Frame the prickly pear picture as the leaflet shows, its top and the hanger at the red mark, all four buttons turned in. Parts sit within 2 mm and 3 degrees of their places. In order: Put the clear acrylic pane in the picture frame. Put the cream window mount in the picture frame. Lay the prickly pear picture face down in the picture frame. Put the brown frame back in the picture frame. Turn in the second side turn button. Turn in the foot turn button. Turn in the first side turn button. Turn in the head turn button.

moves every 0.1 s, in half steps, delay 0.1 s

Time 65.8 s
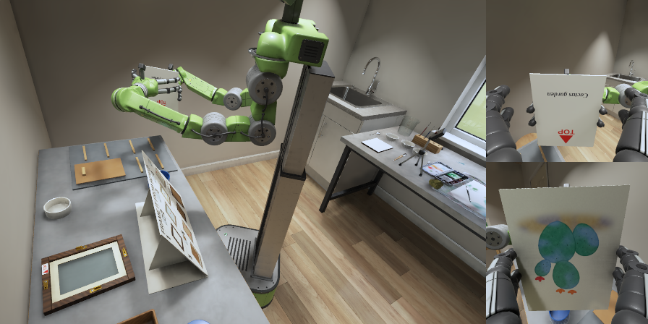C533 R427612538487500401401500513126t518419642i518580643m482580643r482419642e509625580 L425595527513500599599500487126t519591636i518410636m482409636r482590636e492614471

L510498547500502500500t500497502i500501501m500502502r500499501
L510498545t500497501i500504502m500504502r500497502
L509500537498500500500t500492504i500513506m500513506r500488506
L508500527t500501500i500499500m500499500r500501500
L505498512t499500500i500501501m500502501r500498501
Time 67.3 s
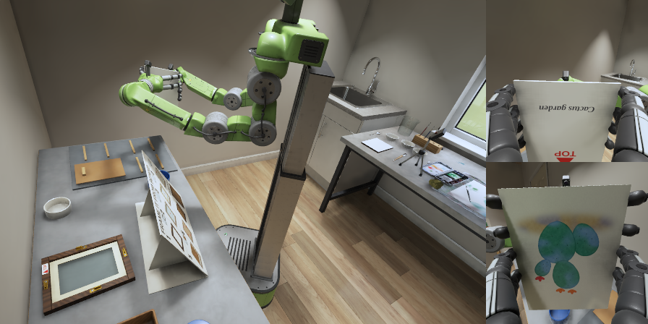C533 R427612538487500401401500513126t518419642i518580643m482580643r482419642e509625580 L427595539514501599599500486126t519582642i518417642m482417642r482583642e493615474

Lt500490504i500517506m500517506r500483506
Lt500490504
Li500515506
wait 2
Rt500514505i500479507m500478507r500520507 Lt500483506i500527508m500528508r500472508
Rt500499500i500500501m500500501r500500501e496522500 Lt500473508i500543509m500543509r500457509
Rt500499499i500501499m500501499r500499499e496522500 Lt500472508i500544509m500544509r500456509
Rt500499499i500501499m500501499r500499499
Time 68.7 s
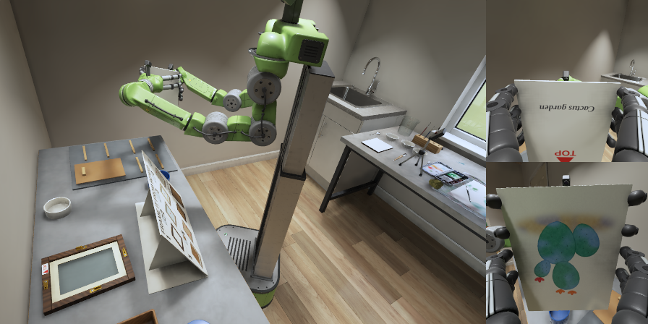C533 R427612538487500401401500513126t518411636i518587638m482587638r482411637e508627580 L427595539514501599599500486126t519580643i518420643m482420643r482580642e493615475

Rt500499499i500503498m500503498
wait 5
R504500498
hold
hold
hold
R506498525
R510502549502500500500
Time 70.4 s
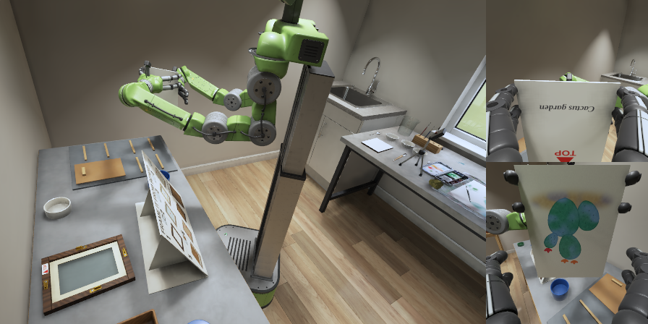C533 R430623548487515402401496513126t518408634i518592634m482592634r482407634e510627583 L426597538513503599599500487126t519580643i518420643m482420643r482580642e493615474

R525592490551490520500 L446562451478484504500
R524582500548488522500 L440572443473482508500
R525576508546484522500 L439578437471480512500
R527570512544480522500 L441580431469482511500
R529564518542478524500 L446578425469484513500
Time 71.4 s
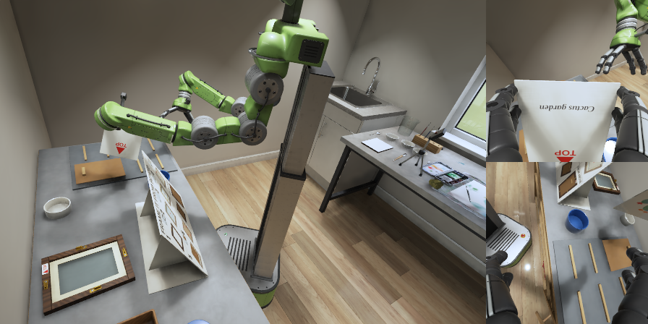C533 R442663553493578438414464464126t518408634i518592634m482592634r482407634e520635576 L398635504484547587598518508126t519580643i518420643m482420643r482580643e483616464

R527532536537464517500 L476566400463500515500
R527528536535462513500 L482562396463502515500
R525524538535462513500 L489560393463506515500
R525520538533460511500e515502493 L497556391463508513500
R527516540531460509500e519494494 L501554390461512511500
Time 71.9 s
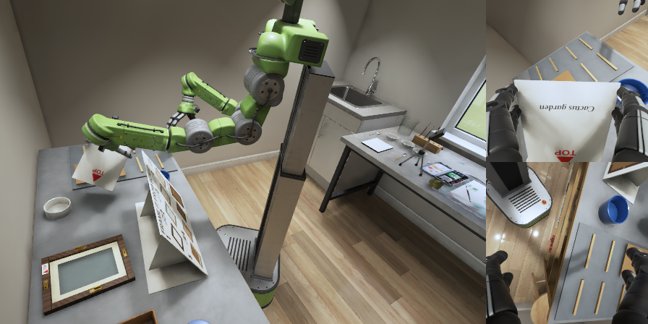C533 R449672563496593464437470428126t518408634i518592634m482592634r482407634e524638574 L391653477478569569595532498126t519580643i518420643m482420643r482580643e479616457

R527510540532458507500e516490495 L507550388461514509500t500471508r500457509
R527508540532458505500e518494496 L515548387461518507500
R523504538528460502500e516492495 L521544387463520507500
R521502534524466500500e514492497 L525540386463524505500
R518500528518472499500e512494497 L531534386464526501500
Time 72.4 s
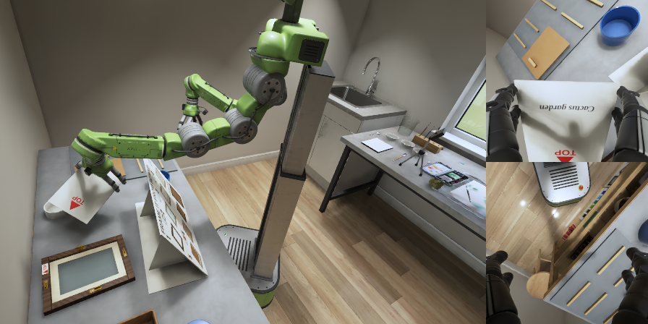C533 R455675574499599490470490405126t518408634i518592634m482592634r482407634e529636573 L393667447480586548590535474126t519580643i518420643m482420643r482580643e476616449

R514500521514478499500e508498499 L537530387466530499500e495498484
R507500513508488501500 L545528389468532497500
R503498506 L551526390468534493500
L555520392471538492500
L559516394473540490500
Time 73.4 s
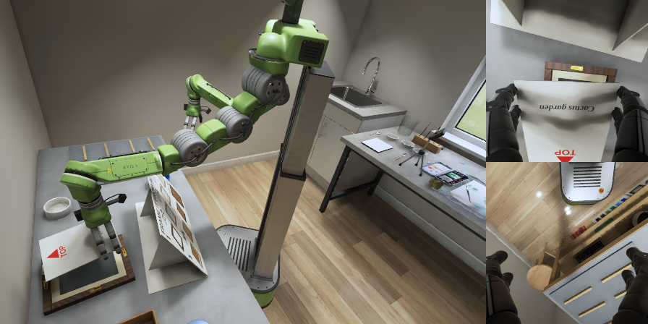C533 R458675579500600500486500401126t518408634i518592634m482592634r482407634e531635572 L417680393506599510558504418126t519580643i518420643m482420643r482580643e475614433

hold
hold
hold
hold
hold
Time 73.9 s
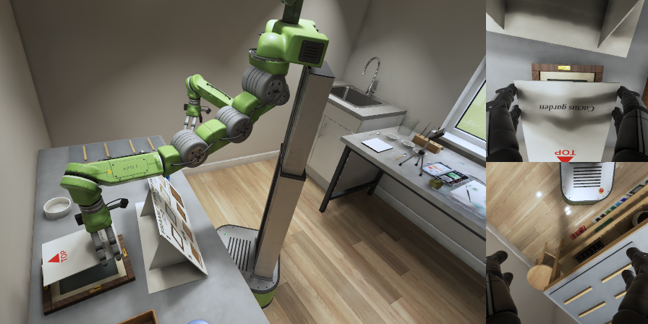C533 R458675579500600500486500401126t518408634i518592634m482592634r482407634e531635572 L420680390509599506553500415126t519580643i518420643m482420643r482580643e476614433

hold
R502500502 L502496504
hold
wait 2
L508520503500502498500
L512546505500502496500
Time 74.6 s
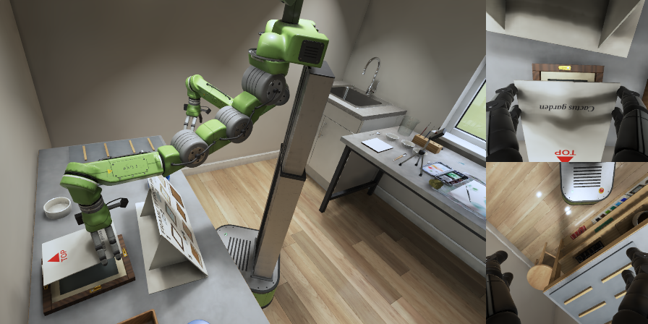C533 R458675579500600500486500401126t518408634i518592634m482592634r482407634e531635572 L419680390509599506553500415126t519580643i518420643m482420643r482580643e476614433

L512558505500500496500
L506550502
L504540502
L504530502
L502516502
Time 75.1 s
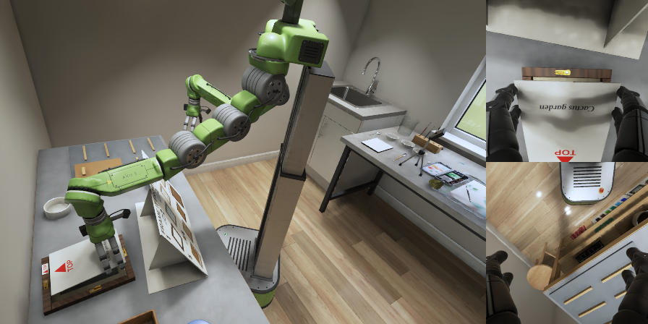C533 R458675579500600500486500401126t518408634i518592634m482592634r482407634e531635572 L421693390512599507553499415126t519580643i518420643m482420643r482580643e474615432

hold
hold
hold
L504498502500500500500
hold
hold
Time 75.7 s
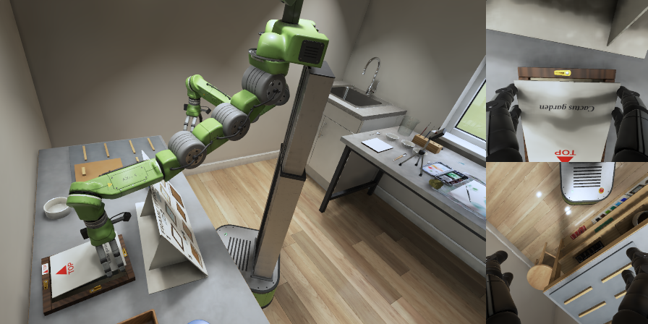C533 R458675579500600500486500401126t518408634i518592634m482592634r482407634e531635572 L421695390512599506553499415126t519580643i518420643m482420643r482580643e474615432

hold
L502502502500500502500
L502510502498500504500
L502516502
L502518502498500504500
L502516502498500504500
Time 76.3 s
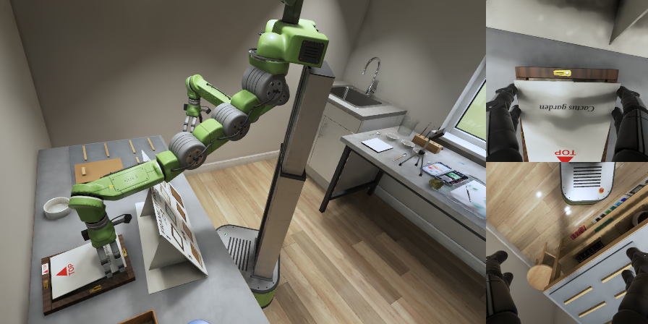C533 R458675579500600500486500401126t518408634i518592634m482592634r482407634e531635572 L421698390510599506553499415126t519580643i518420643m482420643r482580643e474616432

L502516502498500504500
L500512502
L500508500498500502500r500458509
L498502498
L498502500
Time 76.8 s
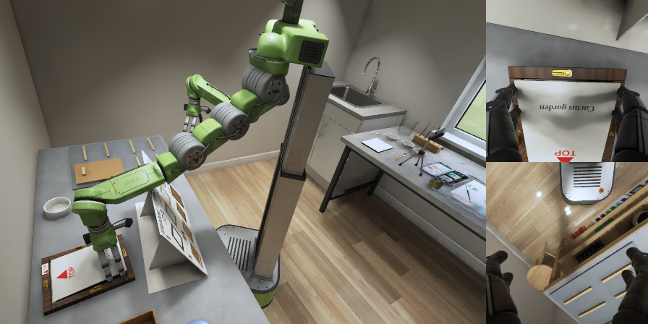C533 R458675579500600500486500401126t518408634i518592634m482592634r482407634e531635572 L420702390508600504553499415126t519580643i518420643m482420643r482580643e474616432

hold
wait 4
Lt500485505i500521507m500522507r500480507
Lt500499500i500500501m500500501r500500501
Lt500501499i500499499m500499499r500501499
Lt500501499i500499499m500499499r500501499
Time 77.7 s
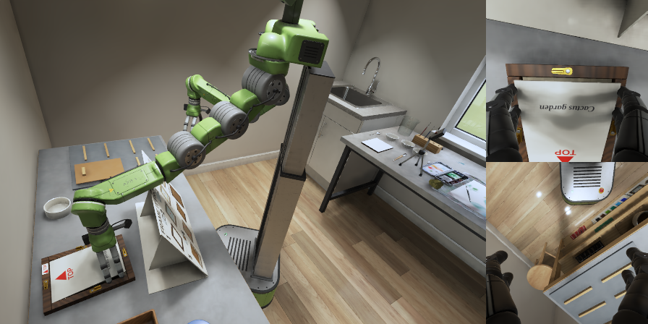C533 R458675579500600500486500401126t518408634i518592634m482592634r482407634e531635572 L420702390508600504553499415126t519582642i518418642m482418642r482582642e473615431

Lt500502499i500499499m500499499r500501499
Lt500502498i500498498m500498498r500502498
Lt500506496i500495496m500495496r500505496
Lt500504497i500496497m500497497r500504497
Lt500502499i500498499m500498499r500502499
hold
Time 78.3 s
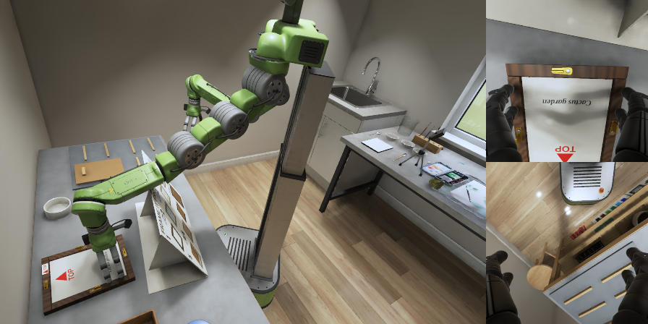C533 R458675579500600500486500401126t518408634i518592634m482592634r482407634e531635572 L420702390508600504553499415126t519588638i518413638m482414638r482587638e473615431

hold
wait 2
L502472502t500494504i500505504m500505504r500495504
L502446500500496500500t500489507i500510507m500511507r500489507
L502428498500482502500t500488507i500512507m500513507r500488507
L504424496498466502500t500490505i500514505m500514505r500487505
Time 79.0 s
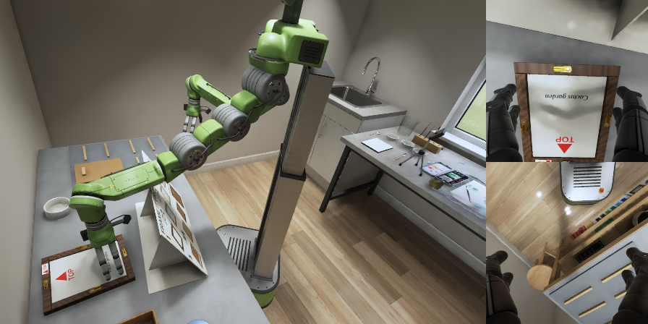C533 R458675579500600500486500401126t518408634i518592634m482592634r482407634e531635572 L420696389508600504555499416126t519580643i518419643m482420643r482580643e475617433

L503440492496450502500t500493502i500513502m500512502r500488502
L503460488496436502500t500495501i500510501m500510501r500490501
L503474486498430502500t500496500i500511500m500512500r500488500
L501474486496430504500t500495500i500512500m500512500r500488500
L501474486496430504500t500492500i500511500m500510500r500489500
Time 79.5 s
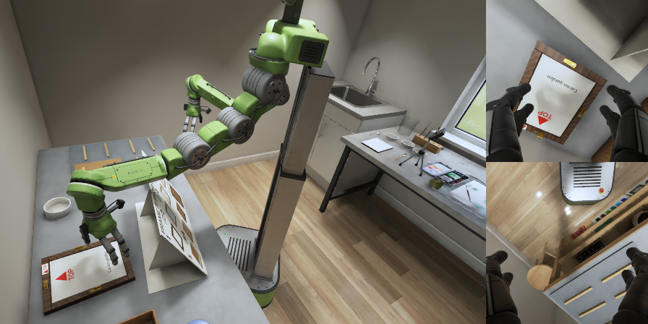C533 R458675579500600500486500401126t518408634i518592634m482592634r482407634e531635572 L420684386503600503589498454114t519569647i518438647m482439647r482561647e478616433

L503474488496430504500t500490500i500505500m500505500r500495500
L501476488496430502500t500490500i500503500m500503500r500497500
L501478488496430502500t500493500i500501500m500501500r500499500
R502500502 L501482488496430502500t500497501i500513500m500512500r500487500
L503488488498430502500t500501500i500501500m500501500r500499500
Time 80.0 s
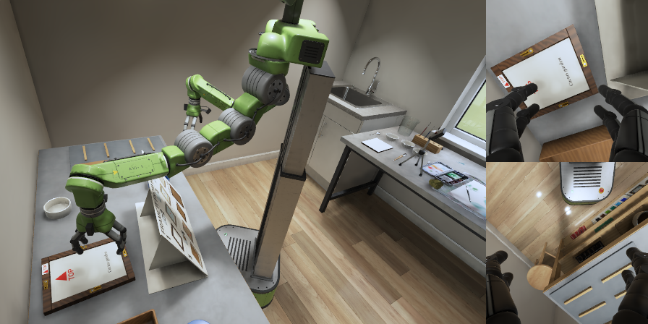C533 R458675579500600500486500401126t518408634i518592634m482592634r482407634e531635572 L419678382500600500599500516092t519555647i518447647m482447647r482553647e479613432

L501490486498430502500t500499500i500501500m500501500r500499500
L501490486498430502500t500497499i500495500m500495500r500505500
L501490486498430502500i500497500r500503500
L503490486498432502500
L503492488498436502500
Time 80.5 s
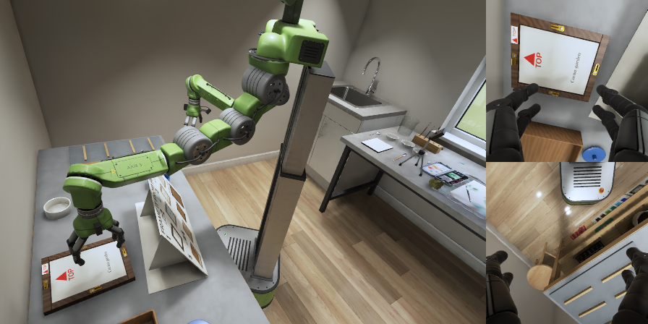C533 R458675579500600500486500401126t518408634i518592634m482592634r482407634e531636572 L419677378499600498570502572088t519552647i518448647m482448647r482552647e478609430

L503492492500444502500
L500492494500454502500
L500492494498466502500
L502496498498482502500
hold
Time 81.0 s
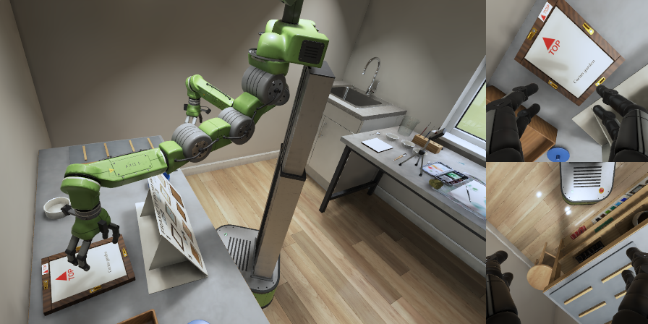C533 R458675579500600500486500401126t518408634i518592634m482592634r482407634e531636572 L419675376499600497534503594088t519552646i518448647m482448647r482552647e478606429

L504498502
L502496500500500500500
hold
hold
B500500499
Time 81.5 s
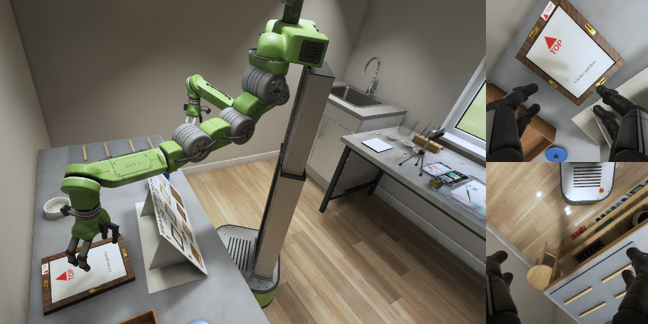C533 R458675579500600500486500401126t518408634i518592634m482592634r482407634e531636572 L419675376499600497533503594088t519552646i518448647m482448647r482552647e478606428

B501500490
B502501474
B503501456
B503502443
B504502435
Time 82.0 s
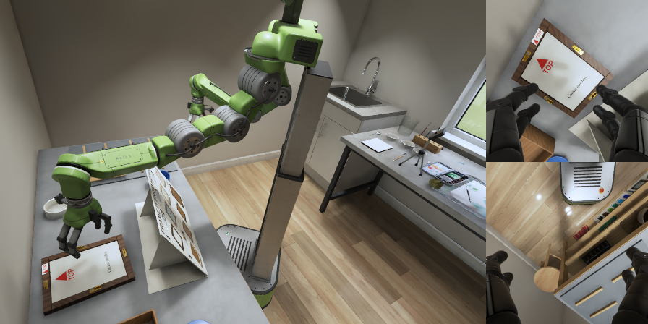C533 R462675587500600500477500403126t518408634i518592634m482592634r482407634e534636574 L406675388498600497541503591088t519552646i518448647m482448647r482552647e471606434

B504502433
B504501438
B503501449
B502501465
B501500482
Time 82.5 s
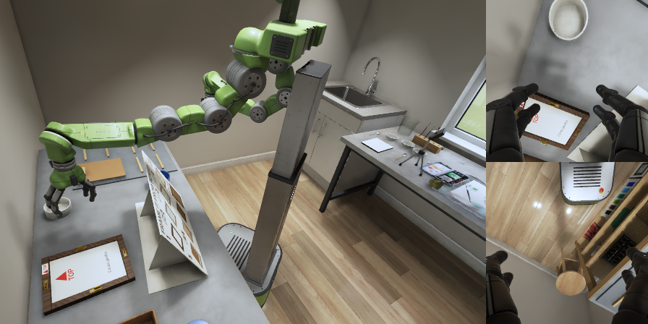C533 R477675605500600500457500410126t518408634i518592634m482592634r482407634e545636577 L379675423498600497560503580088t519552646i518448647m482448647r482552647e452606454

L504498499 B501501488
B502502479
B503504462
B505506447
B506507436
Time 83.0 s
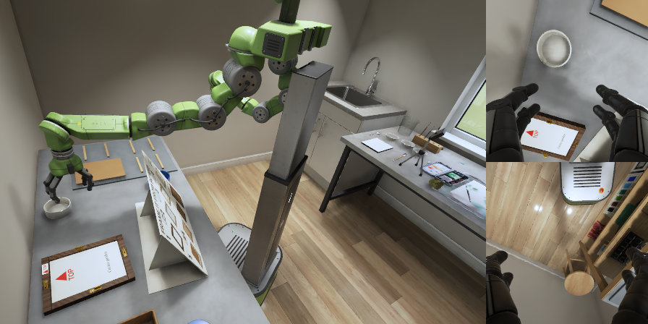C533 R484675610500600500449500414126t518408634i518592634m482592634r482407634e548636577 L370675438498600498567503574088t519552646i518448647m482448647r482552647e446606462

B506507430
B506507429
R506498499500500500500 B506507432
B505506441
B504504454
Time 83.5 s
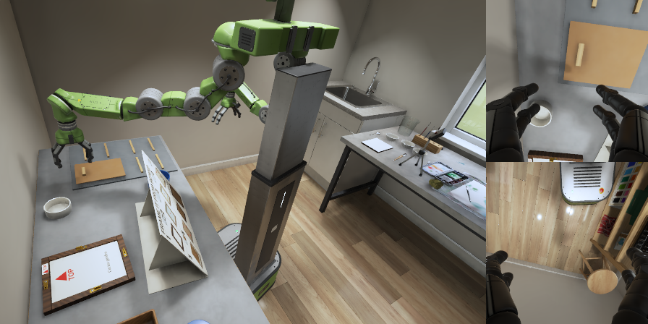C533 R503675623500600500429500429126t518408634i518592634m482592634r482407634e558635574 L351675484497600498583503556088t519552646i518448647m482448647r482552647e430606488

B503503470
B501501486
hold
hold
hold
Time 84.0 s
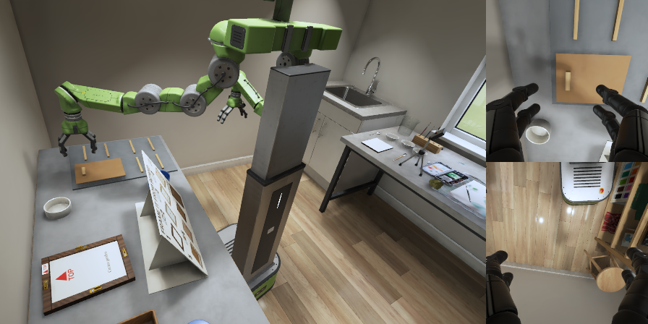C533 R510675626500600500424500435126t518408634i518592634m482592634r482407634e562635573 L347675499497600499587503549088t519552646i518448647m482448647r482552647e427606500

hold
hold
hold
R503504500 L503502500
R504516499e498518501 L504514499e498518501
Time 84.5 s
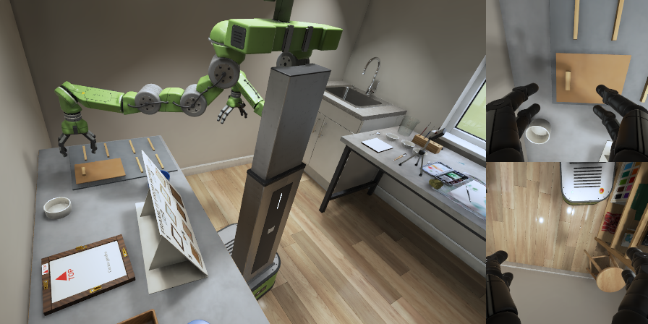C533 R510675626500600500424500434126t518408634i518592634m482592634r482407634e561635573 L347675498497600499587503549088t519552646i518448647m482448647r482552647e427606499

R504534499e498534501 L504532499e498534501
R502548499e498546501 L504546499e498544501
R502550499e498548501 L502548499e497544500
R503546500e498546501 L503544500e498546501
R503534500e498540501 L503532500e500542500
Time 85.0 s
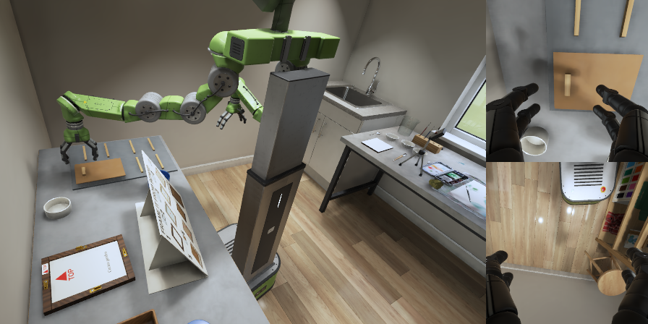C533 R510686626500600500424500434126t518408634i518592634m482592634r482407634e561644573 L348686498497600499587503549088t519552646i518448647m482448647r482552647e426614499

R503516500 L503514500
hold
hold
hold
hold
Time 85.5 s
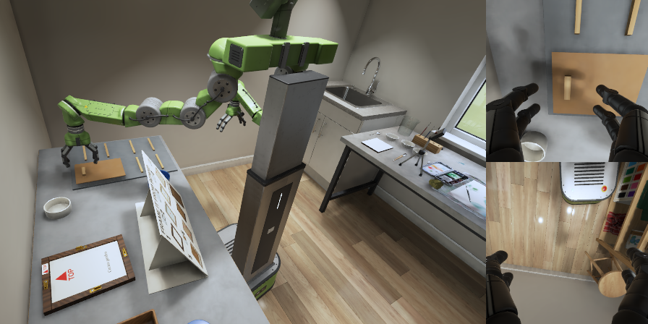C533 R510689626500600500424500434126t518408634i518592634m482592634r482407634e561649573 L348689498497600499587503549088t519552646i518448647m482448647r482552647e427620499

L503502500t500497500i500502500m500502500r500498500
L503504500t500491500i500507500m500507500r500493500
L504508499t500488500i500512500m500512500r500489500
L504512499i500512500m500512500r500488500
L504514499t500495500i500512500m500512500r500488500
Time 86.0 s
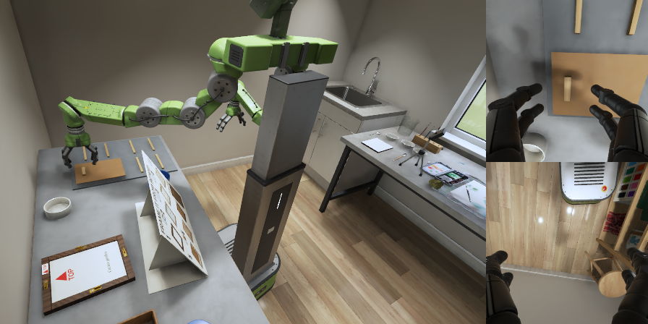C533 R510689626500600500424500434126t518408634i518592634m482592634r482407634e561649573 L348691498497600499587503549070t519542646i518456647m482456647r482544647e426620499

L503514498t500497500i500512500m500512500r500488500
L503516498t500494500i500512500m500512500r500488500
L504516499t500489500i500512500m500512500r500488500
L503514500t500488500i500512500m500512500r500488500
L503514500t500488500i500506500m500506500r500494500
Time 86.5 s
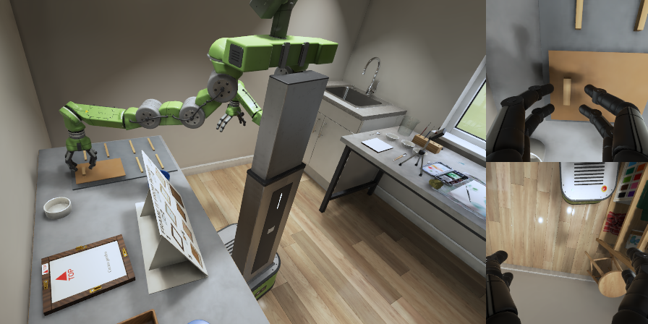C533 R510689626500600500424500434126t518408634i518592634m482592634r482407634e561649573 L348695498497600499587503549042t519532647i518474647m482474647r482527647e426621499

L504516499t500490500i500505500m500505500r500494500
L504514499t500494498i500510497m500510497r500490497
L503512498t500499500i500502500m500502500r500497500
L502512499t500497499i500505498m500505498r500495498
L503508500t500489497i500513495m500513495r500487495
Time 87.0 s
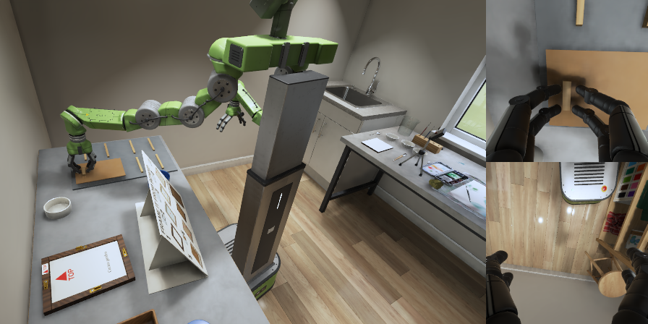C533 R510689626500600500424500434126t518408634i518592634m482592634r482407634e561649573 L348700498497600499587503549022t519521646i518483646m482483646r482517646e426622499

L503506500t500501501i500499501m500499501r500502501
L503504500t500503501i500494502m500494502r500506502
Lt500505502i500490503m500490503r500509503
hold
L502498499i500498501m500498501r500502501
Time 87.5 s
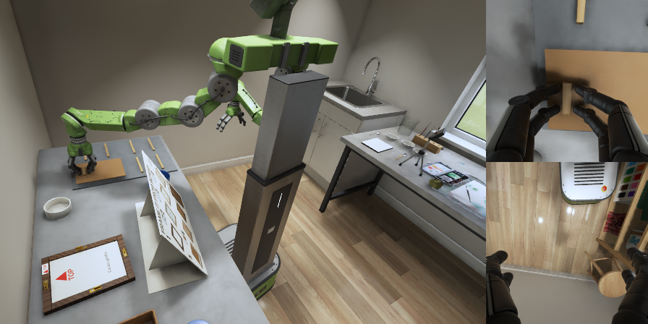C533 R510689626500600500424500434126t518408634i518592634m482592634r482407634e561649573 L348701498497600499587503549022t519519646i518481646m482481646r482519646e425623499

Lm500501500
Li500501500
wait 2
Lt500495500i500506500m500505500r500495500
hold
Lt500495500i500505500m500505500r500494500
Lt500495500i500506500m500505500r500494500
